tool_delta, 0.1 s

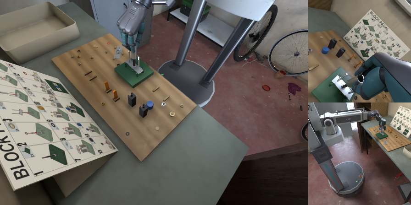R -38 362 448, 0 100 0, -57 0 -82, 14, tips 15 32 122, 23 61 122, 6 60 123, -8 28 64, -17 31 56. Base. Camera 1325, 9 86 50, 99 -11 0

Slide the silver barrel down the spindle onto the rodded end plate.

R500500520500500500486t501513496i500494499m500492497r500500499l501500501
